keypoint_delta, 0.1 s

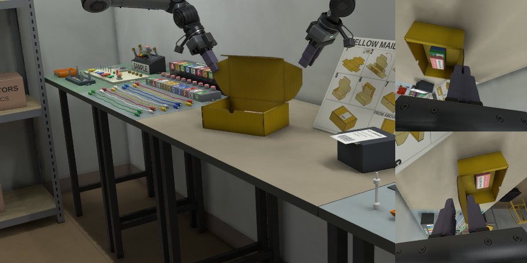R 307 299 1765, -44 83 35, -62 0 -78, 23. L 37 337 1982, 43 83 -35, 63 0 78, 2. Base. Camera 1327, -2 27 96, 100 7 0

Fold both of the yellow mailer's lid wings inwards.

R494513506 L500501500497499496502499503
